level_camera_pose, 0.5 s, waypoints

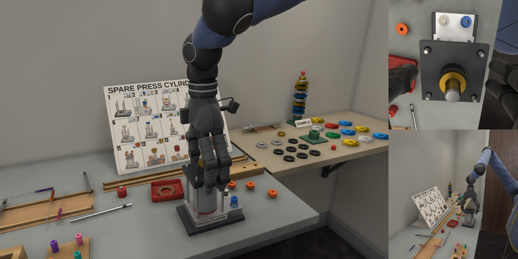R 15 300 508, 0 100 0, 35 0 -94, 96, tips 0 -60 177, 15 58 178, -15 58 178. Base. Camera 1234, -1 36 93, 100 2 0
R504575377500600500535500406096t500500500i500500500m500500500 B500500500

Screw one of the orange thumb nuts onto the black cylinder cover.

R506563379500600500541500409097t500499500
